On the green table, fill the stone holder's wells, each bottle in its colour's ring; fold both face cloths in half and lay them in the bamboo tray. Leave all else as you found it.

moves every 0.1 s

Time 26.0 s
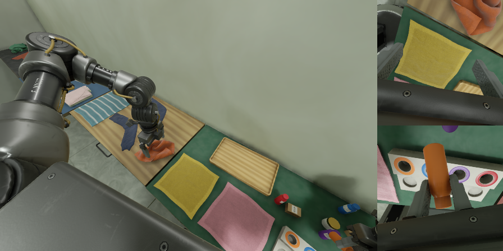C548 R638671256476596486588515455031e656568217 L463644346500600500542500591110e410544352 E525548

R475502505482507508500
R475502505482506508500e489509548
R475502505482506509500e486507548
R475501506482507509500e484507551
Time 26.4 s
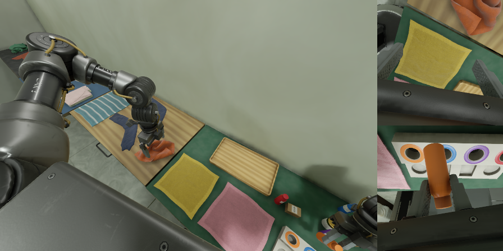C548 R628672258463586466582513444031e652572235 L463644346500600500542500591110e410545352 E525548

R475501506482507508500e481510549
R475500506482507508500e477510547
R476501505482507508500e473514546
R476504505483506508500e469519546
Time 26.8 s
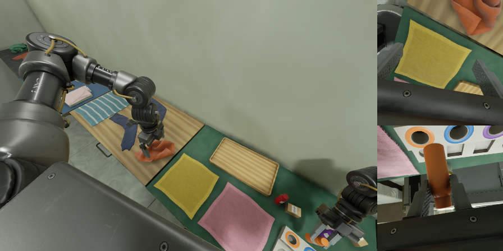C548 R619672260450571450575506434031e643576254 L463644346500600500542500591110e411545352 E525548

R478512506485505507500e463525543
R480518506488504505500e461530537
R487521504493503503500e468529524
R492519502
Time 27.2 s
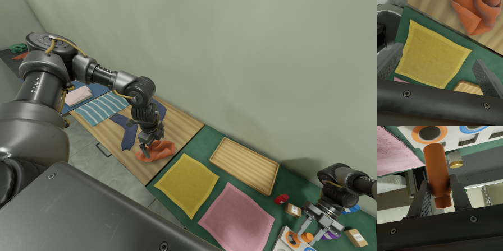C548 R611678262442558443570500429031e629587268 L463644346500600500542500591110e411545352 E525548

R498512500
hold
hold
hold
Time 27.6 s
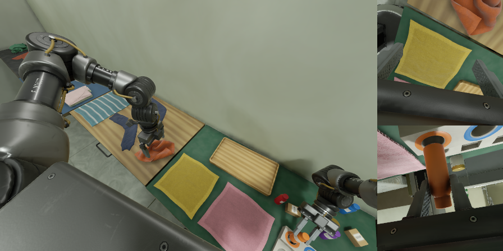C548 R610681262441557443570500429031e626590270 L463644346500600500542500591110e410545352 E525548

hold
R499501499500505500500
R499503498500510500500
R500507497500510500500
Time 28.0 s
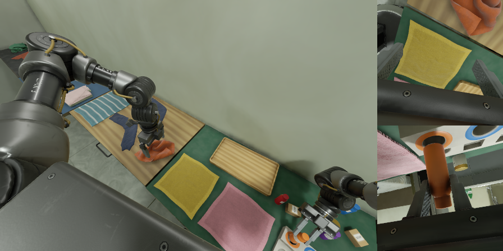C548 R610682262438557446565500424031e629590266 L463644346500600500542500591110e411545352 E525548

R501510499500506500500
R500514500500503500500
R499517501
R499518500
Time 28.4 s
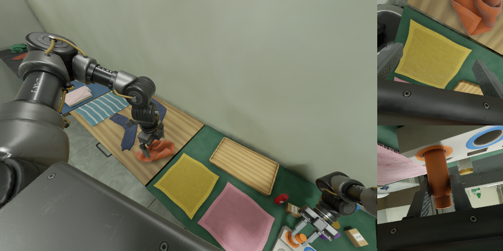C548 R610687262435557450561500421031e626595266 L463644346500600500542500591110e410545352 E525548

R500515500
R501509499
hold
R500501500500500500497
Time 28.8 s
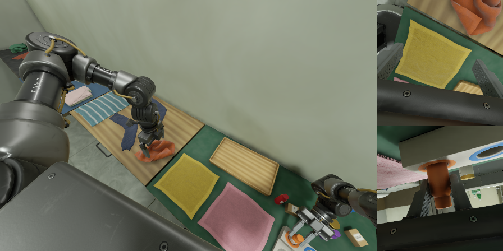C548 R610691262435557450561500421031e623599267 L463644346500600500542500591110e411545352 E525548

hold
hold
hold
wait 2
R500501500500500500523
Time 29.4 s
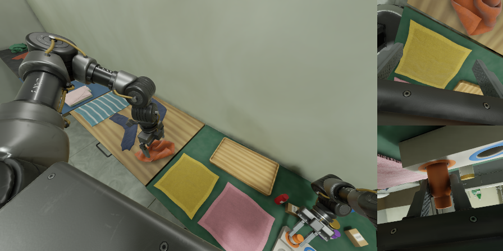C548 R610691262435557450561500421030e623599267 L463644346500600500542500591110e411545352 E525548

hold
hold
hold
hold
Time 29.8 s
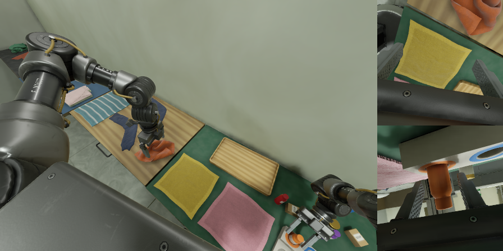C548 R610691262435557450561500421053e622599267 L463644346500600500542500591110e410545352 E525548

hold
R500496499
R500488500
R500475503
R501461507
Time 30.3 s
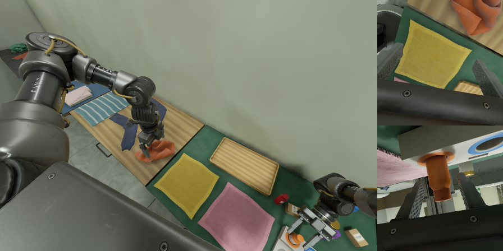C548 R610687262435557450561500421053e626595266 L463644346500600500542500591110e410545352 E525548

R501459512502499497500e531457490
R502469518506499493500
R502483523510498489500
R503493525512498487500
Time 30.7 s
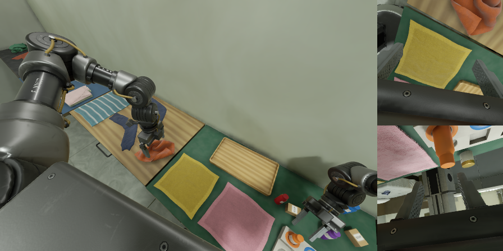C548 R611674269441566454562501422053e638580261 L463644346500600500542500591110e410544352 E525548

R503499526513498486500
R504502526513498485500
R504504527513498485500
R504504527513498485500
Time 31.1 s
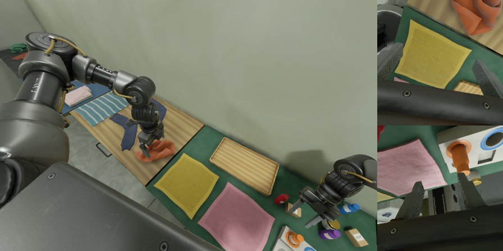C548 R612675279457584465565501424053e642575257 L463644346500600500542500591110e410544352 E525548

R503505526513498486500
R504504526513498485500
R504504526513498485500
R505504527513498485500
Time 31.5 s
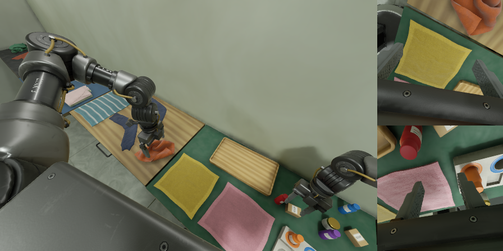C548 R614676290476595480567501426053e643572257 L463644346500600500542500591110e410544352 E525548

R504504526513498486500
R504503526513498486500
R503502521511498488500
R502501516508498491500
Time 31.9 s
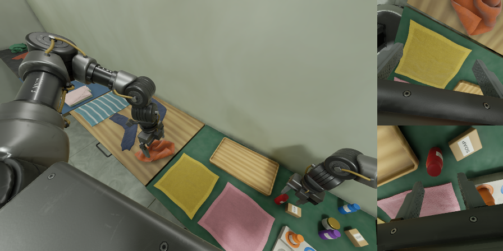C548 R615677300495600496569501428053e642572259 L463644346500600500542500591110e410544352 E525548

R502501509504499494500
R501500504502500497500
hold
R500500499
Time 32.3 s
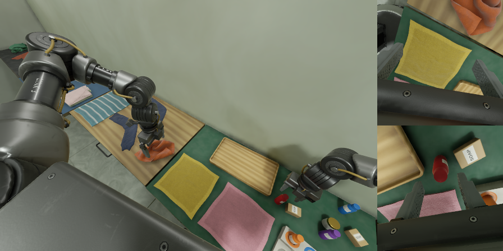C548 R616678302500600500570500428053e641572259 L463644346500600500542500591110e410544352 E525548

hold
hold
hold
R500509500
R500518500
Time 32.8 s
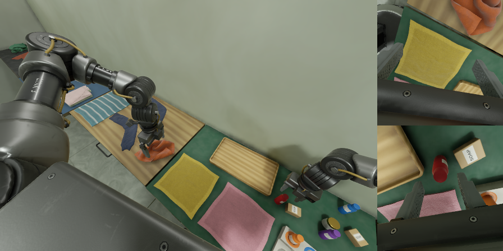C548 R616678302500600500570500428053e641573260 L463644346500600500542500591110e410544352 E525548

R500530500
R500535501
R500534500
R500526500
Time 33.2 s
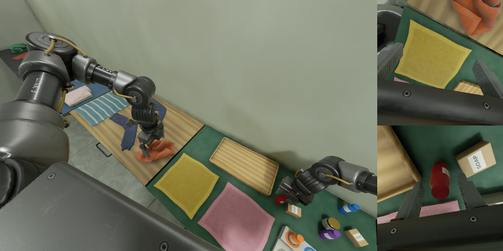C548 R616691302500600500570500428053e637581261 L463644346500600500542500591110e410544352 E525548

R500514500
hold
hold
hold
hold
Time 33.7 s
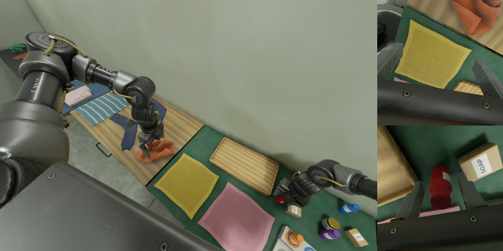C548 R616695302500600500570500428053e636584261 L463644346500600500542500591110e410544352 E525548

R500500500500500500475
hold
hold
hold
hold
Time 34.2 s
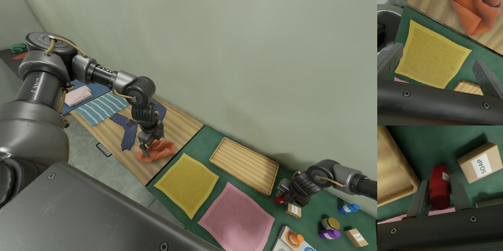C548 R616695302500600500570500428031e636584261 L463644346500600500542500591110e410544352 E525548

hold
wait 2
R500492500
R501484498
R505473490
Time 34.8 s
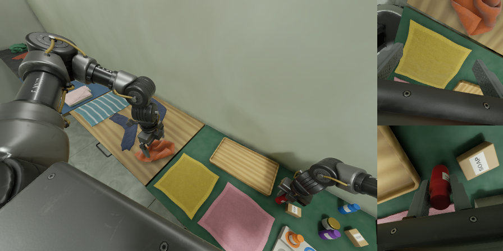C548 R616691302500600500570500428031e637582261 L463644346500600500542500591110e410544352 E525548

R510469477
R517476464
R521488453
R523497447
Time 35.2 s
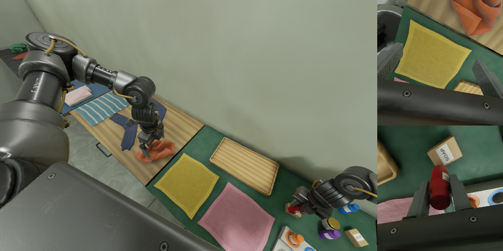C548 R623683287500600500570500428031e646575248 L463644346500600500542500591110e410544352 E525548

R523498447
R523499448e518490451
R523498449e515489451
R523498449e512490449
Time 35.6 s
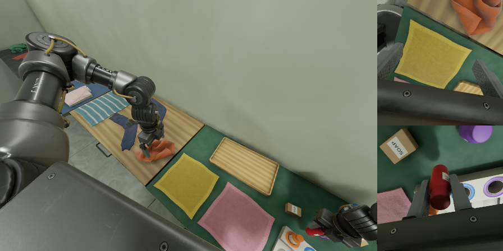C548 R632682266500600500570500429031e654572229 L463644346500600500542500591110e410544352 E525548

R523498447e509491447
R523498447e506490447
R523498448
R523498448
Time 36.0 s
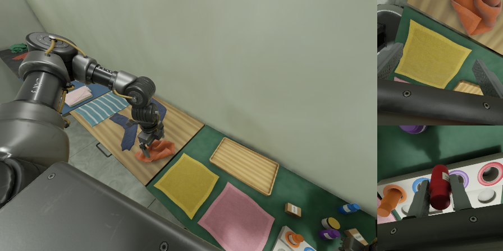C548 R641682246500600500570500429031e656568208 L463644346500600500542500591110e410545352 E525548

R523498449
R523498449
R521500454
R515505466
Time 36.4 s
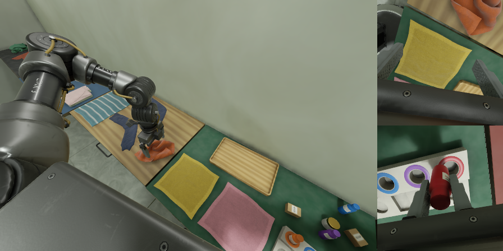C548 R650681227500600500570500428031e654564189 L463644346500600500542500591110e410545352 E525548

R508509482
R503508494
hold
hold
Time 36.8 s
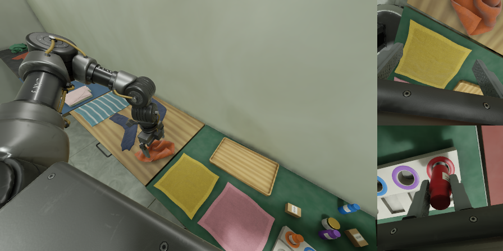C548 R651684224500600500570500429031e654564186 L463644346500600500542500591110e410545352 E525548

hold
hold
R500504500
R500509500
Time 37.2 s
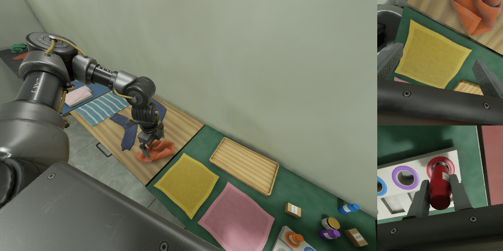C548 R651685224500600500570500428031e654565187 L463644346500600500542500591110e410545352 E525548

R500515500
R500518500
R500518500
R500516499
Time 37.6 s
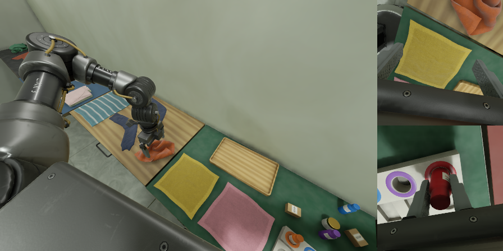C548 R651692224500600500570500429031e654568191 L463644346500600500542500591110e410545352 E525548

R500510499
hold
R500501500500499500497
hold
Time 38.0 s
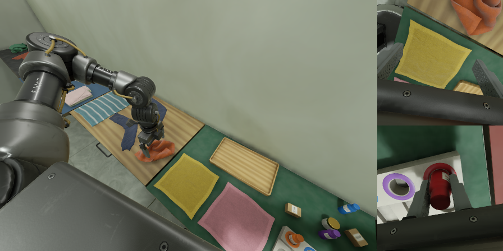C548 R651693224500600500570500429030e655570192 L463644346500600500542500591110e411545352 E525548

hold
hold
hold
R500501500500500500532
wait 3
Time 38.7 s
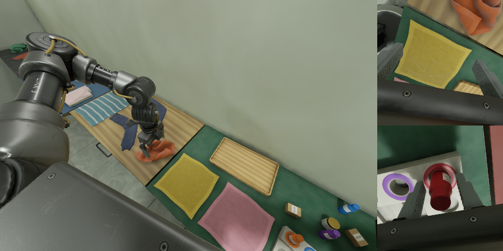C548 R651694224500600500570500429056e654570193 L463644346500600500542500591110e410545352 E525548

hold
hold
R499495500
R500489500
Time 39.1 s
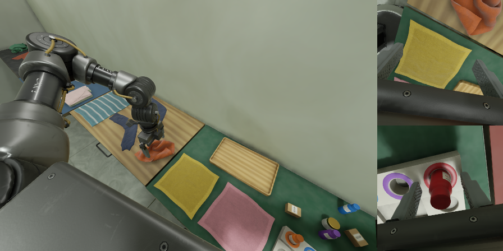C548 R651692224500600500570500429062e654569192 L463644346500600500542500591110e410545352 E525548

R505482506500498500500
R513478516500493500500
R522482528500486500500
R529495538500479500500
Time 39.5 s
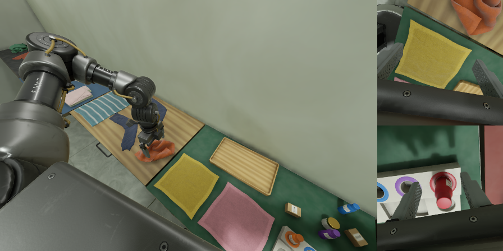C548 R657685231500600500579500439062e655566192 L463644346500600500542500591110e411545352 E525548

R533506543500475500500
R535510545500473500500
R535510544500474500500
R534510543500474500500
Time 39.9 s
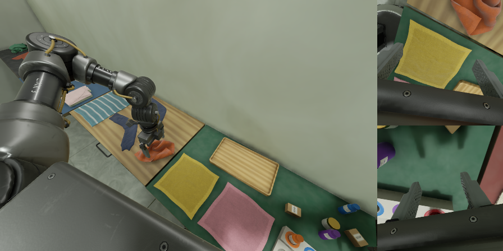C548 R670689248499600500595501470062e656571209 L463644346500600500542500591110e410545352 E525548

R533509542500474499500
R533508541500474499500
R528507535500479499500
R521506526500485499500
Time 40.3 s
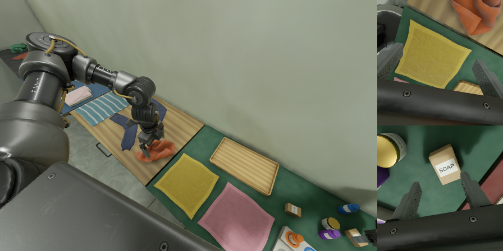C548 R682692263499600500600501502062e652577229 L463644346500600500542500591110e410545352 E525548

R512503514500491499500
R505501505
hold
hold
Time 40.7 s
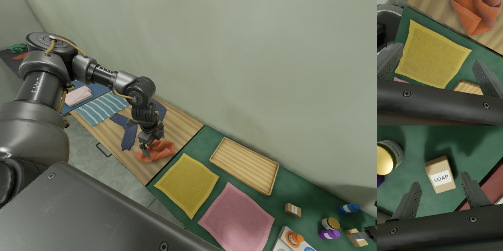C548 R685693266500600500600500507062e650580235 L463644346500600500542500591110e411545352 E525548

hold
R500503500500498500500
R501506499500495500500
R501512497500492500500
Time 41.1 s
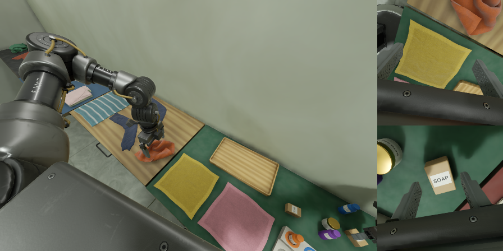C548 R685695265500600500599500512062e650581235 L463644346500600500542500591110e410545352 E525548

R501517497500492500500
R500520498
R500518499500498500500
R500511500
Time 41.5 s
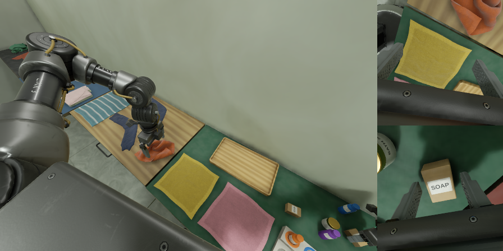C548 R685702265500600500598500518062e646587238 L463644346500600500542500591110e410545352 E525548

hold
hold
hold
hold
R500500500500500500474
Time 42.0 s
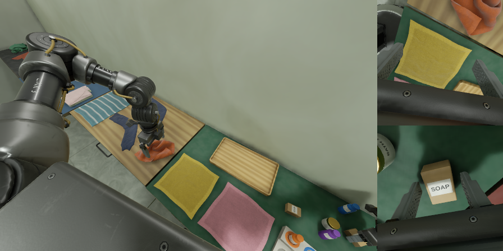C548 R685702265500600500598500518062e646589239 L463644346500600500542500591110e410545352 E525548

hold
hold
hold
hold
